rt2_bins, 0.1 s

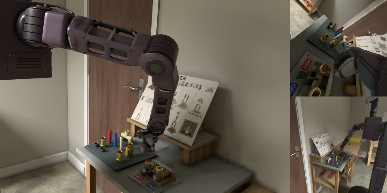R 449 -186 90, 21 -5 -98, 23 97 0, 16, tips 13 25 105, 20 54 105, 5 53 105, -8 34 51, -18 33 46. Base. Camera -124 -842 513, 61 76 -23, 79 -62 6

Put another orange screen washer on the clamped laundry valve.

0 125 113 125 127 129 123 209 128 128 128 128 127 128 128 127 127 128 128 128 129 128 129 128 128 128
